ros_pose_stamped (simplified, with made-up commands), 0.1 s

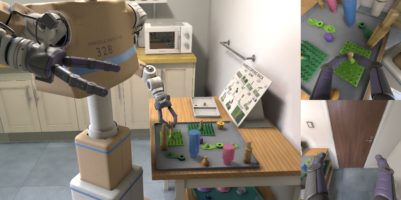R 366 -419 558, 87 40 -29, 42 -91 1, 126, tips 0 -74 146, 0 74 147. L 204 283 81, 56 -36 -75, -54 -84 0, 10, tips 0 13 146, 0 -13 147. Base. Camera 666 -816 713, -43 82 -38, 89 46 -2
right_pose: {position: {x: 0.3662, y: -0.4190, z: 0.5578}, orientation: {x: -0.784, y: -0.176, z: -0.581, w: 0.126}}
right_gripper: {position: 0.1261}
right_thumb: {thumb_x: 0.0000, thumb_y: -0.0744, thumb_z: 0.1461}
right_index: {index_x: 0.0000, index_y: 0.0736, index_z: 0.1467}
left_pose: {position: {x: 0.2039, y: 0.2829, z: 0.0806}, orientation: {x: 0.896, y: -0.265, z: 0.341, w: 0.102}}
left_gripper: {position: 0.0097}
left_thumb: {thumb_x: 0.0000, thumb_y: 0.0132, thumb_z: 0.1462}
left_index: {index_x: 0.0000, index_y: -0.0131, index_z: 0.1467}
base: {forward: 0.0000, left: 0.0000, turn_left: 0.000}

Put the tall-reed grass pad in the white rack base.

right_pose: {position: {x: 0.3661, y: -0.4189, z: 0.5579}, orientation: {x: -0.784, y: -0.176, z: -0.581, w: 0.126}}
left_pose: {position: {x: 0.2040, y: 0.2829, z: 0.0805}, orientation: {x: 0.896, y: -0.265, z: 0.341, w: 0.102}}
left_gripper: {position: 0.0000}
left_thumb: {thumb_x: 0.0000, thumb_y: -0.0028, thumb_z: 0.1382}
left_index: {index_x: 0.0000, index_y: 0.0109, index_z: 0.1347}
base: {forward: 0.0001, left: -0.0001, turn_left: 0.000}
